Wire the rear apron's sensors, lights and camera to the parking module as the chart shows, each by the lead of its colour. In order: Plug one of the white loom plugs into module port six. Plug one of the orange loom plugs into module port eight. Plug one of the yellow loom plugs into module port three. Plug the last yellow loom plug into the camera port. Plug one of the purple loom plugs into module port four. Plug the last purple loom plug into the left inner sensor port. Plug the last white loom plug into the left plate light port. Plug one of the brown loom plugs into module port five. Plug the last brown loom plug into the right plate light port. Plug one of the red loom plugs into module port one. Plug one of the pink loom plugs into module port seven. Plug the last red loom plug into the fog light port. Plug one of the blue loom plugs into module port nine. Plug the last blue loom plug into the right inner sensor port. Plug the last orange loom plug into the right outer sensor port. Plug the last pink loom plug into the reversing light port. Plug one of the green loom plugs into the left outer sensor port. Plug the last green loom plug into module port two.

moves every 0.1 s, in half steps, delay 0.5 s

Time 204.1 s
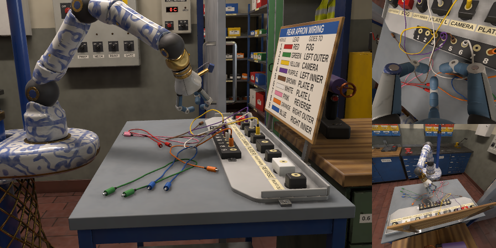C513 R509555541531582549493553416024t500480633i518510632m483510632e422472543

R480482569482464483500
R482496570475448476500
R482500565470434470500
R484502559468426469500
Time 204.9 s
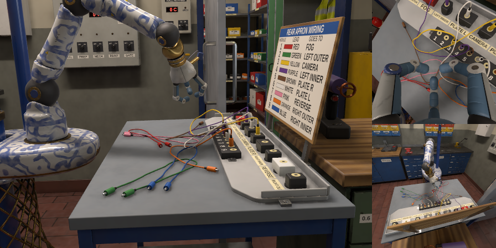C513 R504548560528585544534534412024t500480633i518510632m483510632e412465551

R492504543471418475500
R495504543473418476500
R496506541473418476500
R499506538474418478500
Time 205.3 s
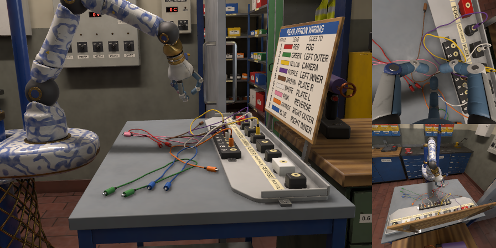C513 R501549571524589538583501444024t500480633i518510632m483510632e411464554

R499504538475416480500
R499506540475416483500
R499506540477414484500
R500506539479414485500
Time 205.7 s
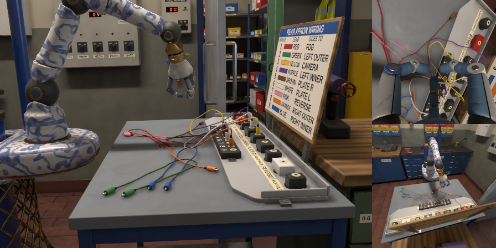C513 R500551580520593531597478505024t500480633i518510632m483510632e411465556

R501506537479412485500
R502508540479412488500
R503510541481412489500
R505510539482414490500
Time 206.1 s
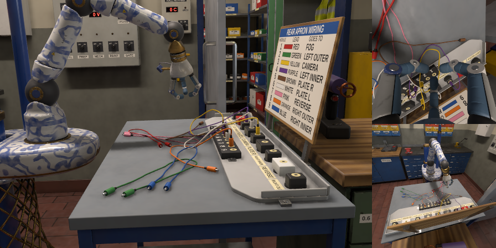C513 R500552588515596524571473565024t500480633i518510632m483510632e415466558

R505510542483412493500
R508512544485412494500
R511516544485412497500
R515518546487410498500
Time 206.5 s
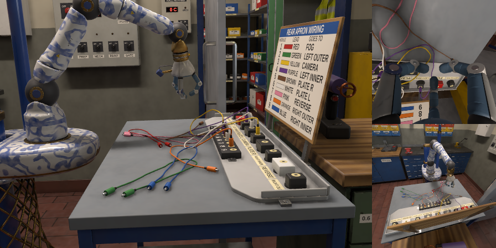C513 R500554597510598517512482598024t500480633i518510632m483510632e420470561

R519522550488412499500
R522528549490416500500
R525532549490426500500
R527540545493442500500
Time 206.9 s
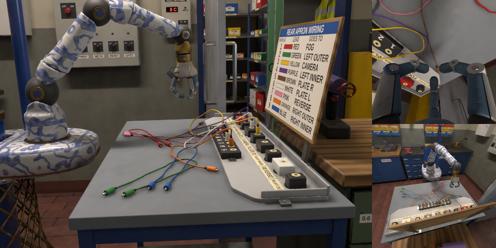C513 R502557606505599509448495585024t500480633i518510632m483510632e428476564

R528548541496458502500
R521548526499476502500
R511544515
R504524505
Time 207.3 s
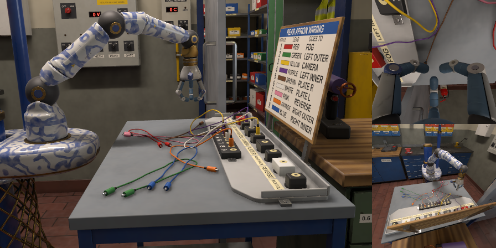C513 R506562616501600502408500539024t500480633i518510632m483510632e438488572

hold
R500500500
hold
R499504497
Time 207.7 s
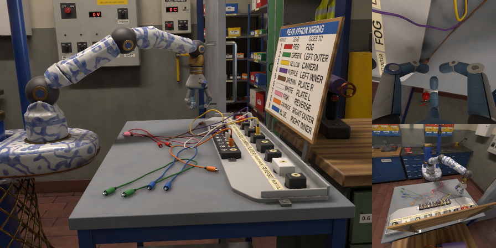C513 R511573622499600500402499519024t500480633i518510632m483510632e444499578

R494524484500506500500
R489550473498514499500
R489564470499516497500
R489564473501516498500
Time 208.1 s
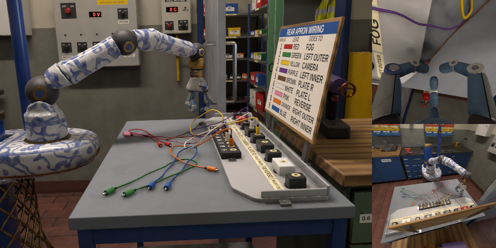C513 R511574623500600500402500520024t500480633i518510632m483510632e444499578

R492552483
R497538491
R499520497
Rt500499501
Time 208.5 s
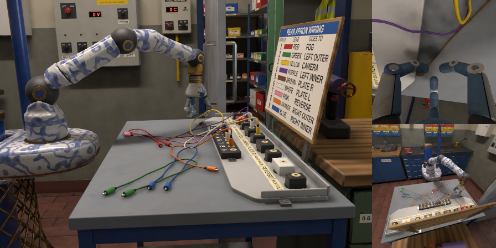C513 R509583618500600500404501527024t500480633i518510632m483510632e444498575

R500508500499500502500
Ri500500501
Ri500500502m499501502
R496508499t500498502
